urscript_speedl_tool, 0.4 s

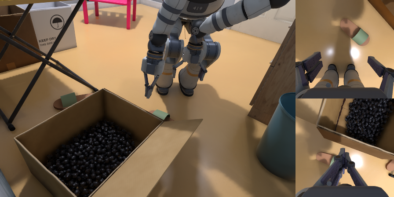R 44 461 647, -7 98 -20, -96 -2 27, 0. L 230 452 783, 0 100 0, -100 0 -5, 120. Camera 707, 5 60 80, 100 -9 0

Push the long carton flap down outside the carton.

speedl(in_tool([0.155, -0.110, -0.118, -0.05, 0.07, 0.17]), a=5) # right
rq_move(255) # right
speedl(in_tool([0.000, 0.000, 0.000, 0.00, 0.00, 0.00]), a=5) # left
rq_move(0) # left
